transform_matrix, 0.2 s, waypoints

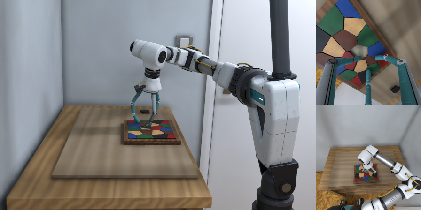R 430 -329 47, 6 -20 -98, 29 -93 21, 50, tips 0 -32 199, 28 16 200, -27 16 199. Base. Camera 550 1040 476, -12 -96 -25, -99 11 4
matrix: 0.955 0.291 0.062 0.430 0.298 -0.933 -0.204 -0.329 -0.002 0.213 -0.977 0.047; gripper: 0.050; thumb: 0.000 -0.032 0.199; index: 0.028 0.016 0.200; middle: -0.027 0.016 0.199
base: 0.000 0.000 0.000

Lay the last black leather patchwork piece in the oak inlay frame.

matrix: 0.955 0.291 0.062 0.432 0.298 -0.932 -0.204 -0.327 -0.002 0.213 -0.977 0.059; thumb: 0.000 -0.031 0.199
base: 0.000 0.001 0.000
